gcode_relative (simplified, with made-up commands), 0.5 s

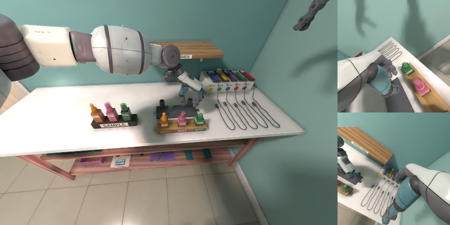R 556 -463 463, 0 0 -100, 100 0 0, 119, tips 21 -14 152, 30 130 154, 6 130 155. L 675 -161 128, 0 0 -100, 11 99 0, 34, tips 21 -31 154, 34 -85 155, 9 -86 154. Base. Head -5 45. Camera 228 -8 517, 70 -7 -71, -10 -100 0

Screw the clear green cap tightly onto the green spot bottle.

T2 G91 G1 X68.2 Y66.3 Z-44.4 A-0.2 B-0.1 C23.4 S34.2
